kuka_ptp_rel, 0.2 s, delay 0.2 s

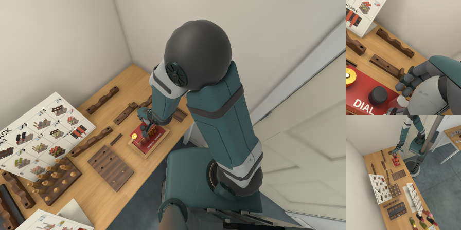R joints -50 29 140 -26 6, 310 333 211, -5 4 -100, 70 71 0, 30, tips 16 24 124, 24 69 125, 6 70 125. Torso joints 798. Base. Head 4 64. Camera 3 178 929, 44 3 -90, 6 -100 0

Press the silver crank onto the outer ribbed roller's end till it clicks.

PTP_REL {A1 0.43, A2 -2.66, A3 -1.78, A4 4.42, A5 0.08}
GRIP(30.8)
